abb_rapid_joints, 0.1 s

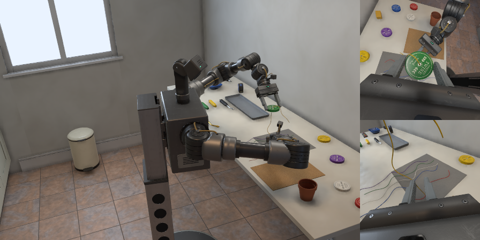R joints 88 24 -110 109 -4 -21 -99, 549 73 91, 38 83 -41, 92 -36 13, 21. L joints 94 44 -65 106 -70 21 -96, 536 136 252, 12 -70 -70, -99 -17 0, 69. Torso joints 675. Base. Camera -107 -1478 1019, 8 90 -43, 99 -13 -7
T_ROB_R: MoveAbsJ [87.7,23.9,-110.0,109.4,-3.6,-21.0,-98.7], vmax, fine, tool0;
T_ROB_R: g_MoveTo 21.4;
T_ROB_L: MoveAbsJ [94.4,43.7,-65.3,106.0,-70.1,21.1,-96.4], vmax, fine, tool0;
T_ROB_L: g_MoveTo 69.1;
Set_torso [675.5];
Set_base [0.0,0.0,0.0];

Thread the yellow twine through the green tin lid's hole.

T_ROB_R: g_MoveTo 30.0;
T_ROB_L: g_MoveTo 54.8;
